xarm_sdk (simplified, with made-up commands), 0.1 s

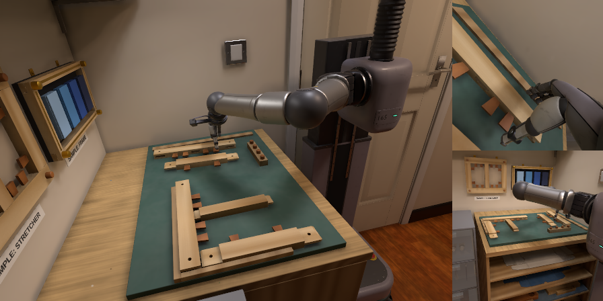R -84 -524 53, -3 0 -100, -100 4 3, 78, tips 13 -6 105, 18 84 106, 3 85 105, -11 85 102. Base. Camera 749 -624 449, -87 14 -46, 20 98 -8
arm.set_servo_cartesian([-84.3, -524.4, 53.1, 178.1, -0.1, -92.1])
arm.set_gripper_position(821)
arm.move_thumb(13.1, -6.1, 104.6)
arm.move_index(17.6, 84.2, 105.6)
arm.move_middle(3.0, 84.5, 105.1)
arm.move_ring(-10.9, 84.9, 102.1)
base.move(0.0, 0.0, 0.0)

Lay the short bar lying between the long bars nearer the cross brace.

arm.set_servo_cartesian([-83.7, -524.9, 58.4, 178.1, -0.1, -92.1])
arm.set_gripper_position(819)
arm.move_thumb(13.1, -6.3, 105.0)
arm.move_index(17.5, 84.8, 105.5)
arm.move_middle(3.1, 84.2, 105.1)
arm.move_ring(-10.9, 85.1, 102.1)
base.move(0.1, 0.2, 0.0)
